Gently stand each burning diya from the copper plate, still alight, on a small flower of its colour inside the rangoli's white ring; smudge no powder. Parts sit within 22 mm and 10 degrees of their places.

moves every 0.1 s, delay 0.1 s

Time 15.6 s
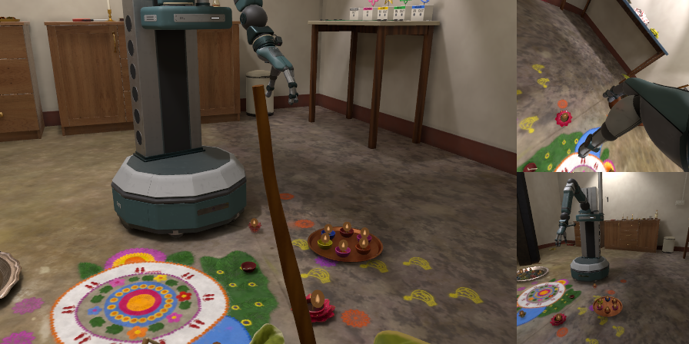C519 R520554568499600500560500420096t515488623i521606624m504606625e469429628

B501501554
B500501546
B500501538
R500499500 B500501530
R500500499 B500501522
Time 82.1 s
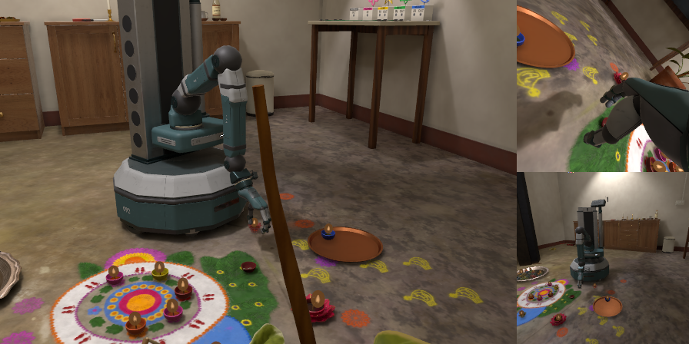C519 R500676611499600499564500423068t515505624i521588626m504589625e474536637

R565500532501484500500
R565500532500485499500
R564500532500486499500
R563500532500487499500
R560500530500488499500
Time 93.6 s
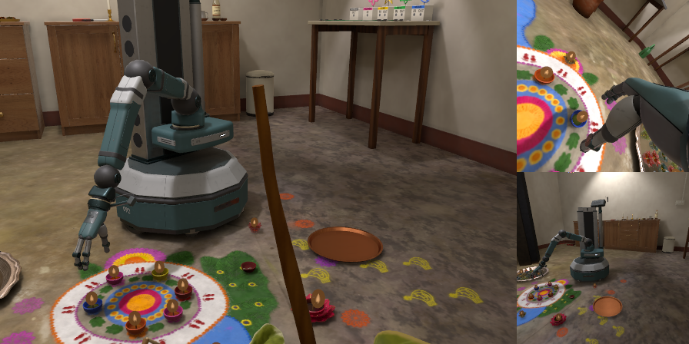C519 R383665539500600499470499405090t515494624i521599626m504599625e404546618

R509478543
R508481540
R507483535501501500500
R505488526
R503493516
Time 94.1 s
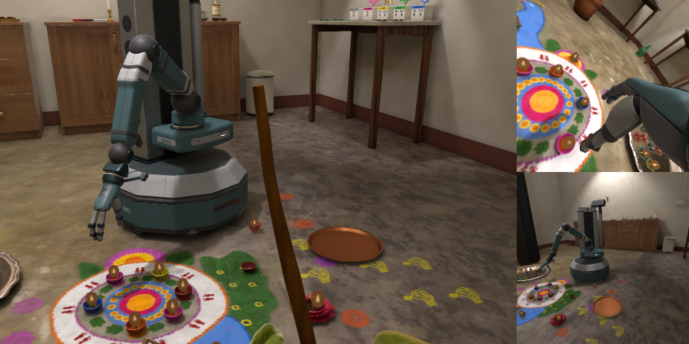C519 R387654560500600499468499405090t515494624i521599626m504599625e406527630

R501498507
R500499502
hold
hold
hold
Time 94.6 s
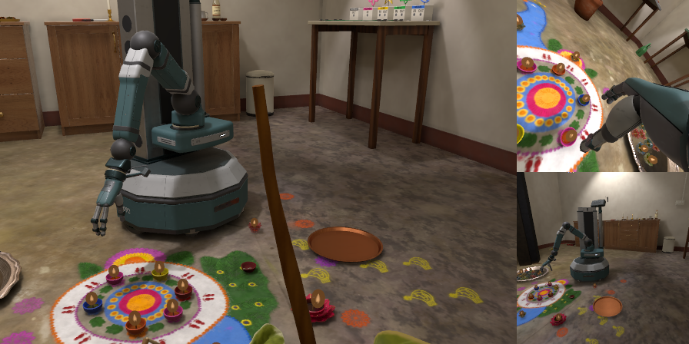C519 R388653562500600500468500405090t515494624i521599626m504599625e407524632

hold
hold
hold
hold
hold
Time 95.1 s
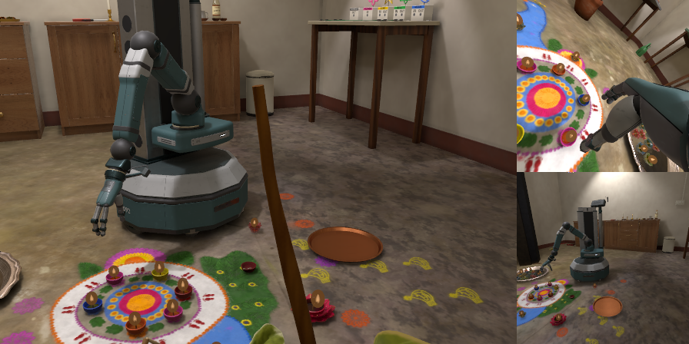C519 R388653562500600500468500405090t515494624i521599626m504599625e407524632

hold
hold
hold
hold
hold
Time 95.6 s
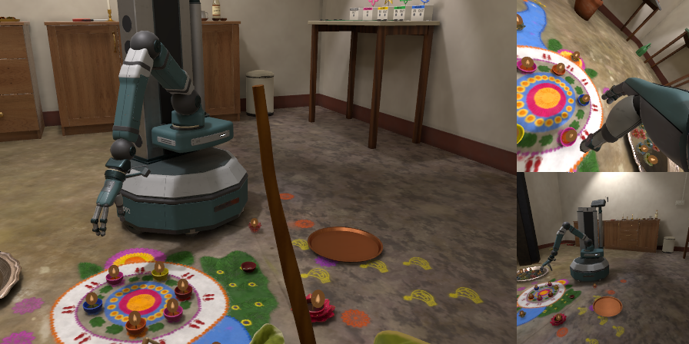C519 R388653562500600500468500405090t515494624i521599626m504599625e407524632

hold
hold
hold
hold
hold
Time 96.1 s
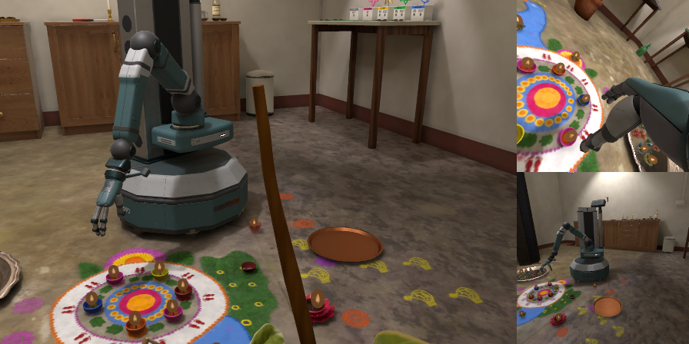C519 R388653562500600500468500405090t515494624i521599626m504599625e407524632

done
